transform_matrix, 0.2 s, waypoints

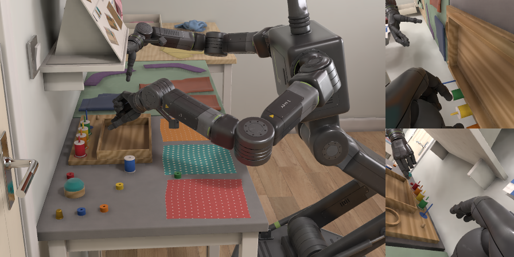R 641 -259 910, 27 50 -82, 39 72 57, 96, tips 15 -12 123, 21 106 124, 4 106 125, -13 107 122, -28 104 102. L 658 128 869, 79 -10 -60, 12 99 1, 24, tips 15 -19 124, 15 -74 125, 6 -43 74, -10 -40 66, -22 -40 59. Base. Camera 580 1683 1478, -9 -92 -38, -99 10 0
right matrix: -0.878 0.394 0.274 0.641 0.480 0.719 0.503 -0.259 0.001 0.573 -0.820 0.910; gripper: 0.096; thumb: 0.015 -0.012 0.123; index: 0.021 0.106 0.124; middle: 0.004 0.106 0.125; ring: -0.013 0.107 0.122; little: -0.028 0.104 0.102
left matrix: -0.595 0.124 0.794 0.658 0.080 0.992 -0.095 0.128 -0.800 0.007 -0.600 0.869; gripper: 0.024; thumb: 0.015 -0.019 0.124; index: 0.015 -0.074 0.125; middle: 0.006 -0.043 0.074; ring: -0.010 -0.040 0.066; little: -0.022 -0.040 0.059
base: 0.000 0.000 0.000

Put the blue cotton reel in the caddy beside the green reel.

right matrix: -0.877 0.394 0.274 0.641 0.480 0.720 0.502 -0.259 0.001 0.572 -0.820 0.909
left matrix: -0.589 0.220 0.778 0.644 0.134 0.976 -0.175 0.182 -0.797 0.001 -0.604 0.870; gripper: 0.025; index: 0.015 -0.075 0.125; middle: 0.006 -0.044 0.074; ring: -0.010 -0.041 0.066; little: -0.021 -0.040 0.060
